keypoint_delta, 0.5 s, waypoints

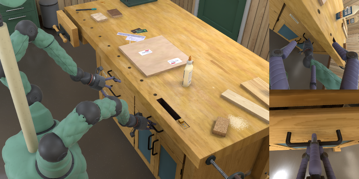R 121 1383 1385, 71 59 38, 67 -41 -62, 18. L -103 1106 1399, 81 56 19, 54 -83 13, 102. Camera 2038, 0 62 78, 100 -1 0

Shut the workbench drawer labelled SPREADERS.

R500501501489506512513491490 L501501501500500500500500500
